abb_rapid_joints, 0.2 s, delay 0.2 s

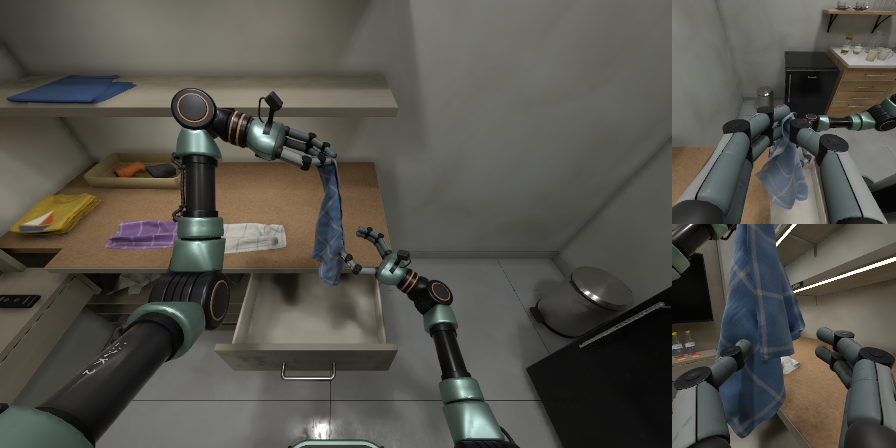R joints 4 0 85 107 -57 -10, 569 -47 980, 54 80 24, 83 -56 0, 72, tips 0 -45 146, 12 44 147, -12 44 147. L joints 52 0 85 77 -106 43, 576 20 1227, -3 -94 -34, -100 4 -3, 0, tips 0 4 146, 12 -2 147, -12 -2 147. Torso joints 726. Base. Head 0 45. Camera 135 0 1490, 70 0 -71, 0 -100 0
T_ROB_R: MoveAbsJ [4.3,-0.4,85.0,107.0,-57.4,-10.3], vmax, fine, tool0;
T_ROB_R: g_MoveTo 71.5;
T_ROB_R: Set_thumb [0.0,-45.1,145.5];
T_ROB_R: Set_index [11.5,43.6,146.8];
T_ROB_R: Set_middle [-11.5,43.5,146.9];
T_ROB_L: MoveAbsJ [51.8,0.3,84.9,77.4,-105.5,42.6], vmax, fine, tool0;
T_ROB_L: g_MoveTo 0.0;
T_ROB_L: Set_thumb [0.0,4.0,146.2];
T_ROB_L: Set_index [11.5,-1.7,147.0];
T_ROB_L: Set_middle [-11.5,-2.1,147.2];
Set_torso [726.0];
Set_base [0.0,0.0,0.0];
Set_head [0.1,45.1];

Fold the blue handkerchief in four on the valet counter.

T_ROB_R: MoveAbsJ [4.7,-1.5,84.6,106.0,-57.3,-10.5], vmax, fine, tool0;
T_ROB_R: g_MoveTo 72.1;
T_ROB_R: Set_thumb [0.0,-45.4,144.8];
T_ROB_R: Set_index [11.5,43.9,146.8];
T_ROB_R: Set_middle [-11.5,43.9,146.9];
T_ROB_L: MoveAbsJ [51.8,0.3,84.9,77.4,-105.6,42.5], vmax, fine, tool0;
T_ROB_L: Set_thumb [0.0,-23.6,128.8];
T_ROB_L: Set_index [11.5,17.1,135.6];
T_ROB_L: Set_middle [-11.5,18.6,135.2];
Set_base [-0.1,0.0,0.0];
Set_head [0.1,45.2];
